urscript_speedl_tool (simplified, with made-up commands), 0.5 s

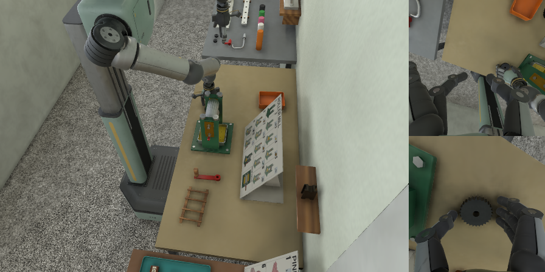R -26 1258 1197, 1 100 0, -35 1 94, 75, tips 0 -47 145, 23 45 146, 0 45 147, -23 45 146. L 51 953 1412, -1 100 -1, 17 -1 -99, 34, tips 0 27 145, 23 -103 129, 0 -25 147, -23 -101 131. Base. Camera 1277, -4 78 62, 100 5 0

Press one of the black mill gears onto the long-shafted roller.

right: speedl(in_tool([0.000, 0.000, 0.000, 0.00, 0.00, 0.00]), a=5)
right: rq_move(173)
right: set_thumb([0.000, 0.034, 0.000])
right: set_index([0.000, -0.036, 0.000])
right: set_middle([0.000, -0.037, 0.000])
right: set_ring([0.000, -0.037, 0.000])
left: speedl(in_tool([0.000, 0.000, 0.000, 0.00, 0.00, 0.00]), a=5)
left: rq_move(185)
left: set_thumb([0.000, 0.000, 0.000])
left: set_index([0.000, 0.000, 0.000])
left: set_middle([0.000, 0.000, 0.000])
left: set_ring([0.000, 0.000, 0.000])
set_base([0.000, 0.000, 0.000])
